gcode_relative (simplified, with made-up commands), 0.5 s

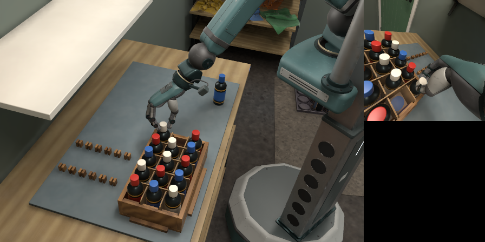R 208 602 945, -18 10 -98, 53 85 -1, 17, tips 15 30 125, 21 62 125, 4 62 125. Base. Camera -409 1058 1690, 55 -47 -69, -62 -78 4

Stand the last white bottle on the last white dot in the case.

G91 G1 X2.6 Y2.0 Z10.1 A0.0 B0.0 C0.0 S1.9
M100 (thumb) -0.3 0.9 -0.5
M100 (middle) -0.1 -1.1 -0.5
